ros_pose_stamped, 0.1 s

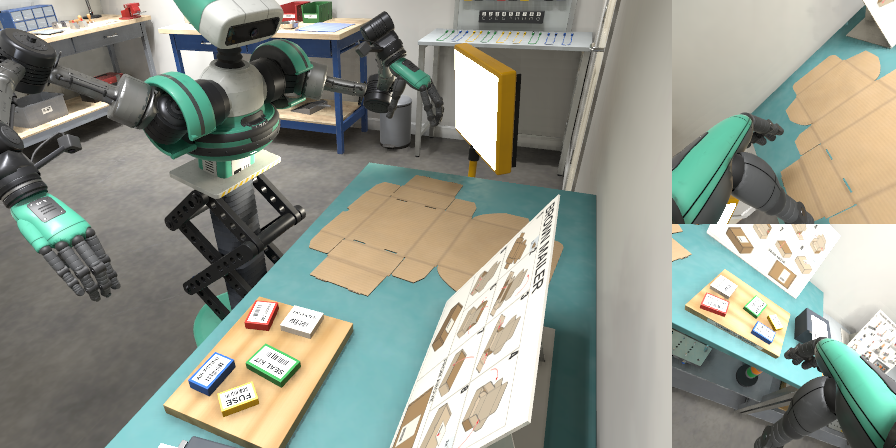R 310 -624 184, 0 0 -100, 100 0 0, 96, tips 15 -12 123, 21 106 124, 4 106 125, -13 107 122, -28 104 102. L 514 128 226, -1 0 -100, -100 0 1, 96, tips 15 12 123, 21 -106 124, 4 -106 125, -13 -107 122, -28 -104 102. Base. Camera 972 -897 616, -48 70 -53, 84 54 -5
right_pose: {position: {x: 0.3100, y: -0.6239, z: 0.1839}, orientation: {x: -0.707, y: -0.707, z: 0.002, w: 0.002}}
right_gripper: {position: 0.0960}
right_thumb: {thumb_x: 0.0149, thumb_y: -0.0121, thumb_z: 0.1231}
right_index: {index_x: 0.0211, index_y: 0.1057, index_z: 0.1242}
right_middle: {middle_x: 0.0040, middle_y: 0.1063, middle_z: 0.1253}
right_ring: {ring_x: -0.0125, ring_y: 0.1067, ring_z: 0.1216}
right_little: {little_x: -0.0281, little_y: 0.1044, little_z: 0.1022}
left_pose: {position: {x: 0.5141, y: 0.1276, z: 0.2257}, orientation: {x: 0.707, y: -0.707, z: -0.004, w: 0.005}}
left_gripper: {position: 0.0960}
left_thumb: {thumb_x: 0.0151, thumb_y: 0.0120, thumb_z: 0.1231}
left_index: {index_x: 0.0211, index_y: -0.1057, index_z: 0.1242}
left_middle: {middle_x: 0.0040, middle_y: -0.1062, middle_z: 0.1253}
left_ring: {ring_x: -0.0125, ring_y: -0.1069, ring_z: 0.1215}
left_little: {little_x: -0.0281, little_y: -0.1044, little_z: 0.1022}
base: {forward: 0.0000, left: 0.0000, turn_left: 0.000}

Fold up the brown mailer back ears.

right_pose: {position: {x: 0.3097, y: -0.6248, z: 0.1645}, orientation: {x: -0.704, y: -0.710, z: 0.001, w: 0.001}}
left_pose: {position: {x: 0.5138, y: 0.1267, z: 0.2073}, orientation: {x: 0.707, y: -0.707, z: -0.004, w: 0.005}}
base: {forward: 0.0002, left: 0.0001, turn_left: 0.000}
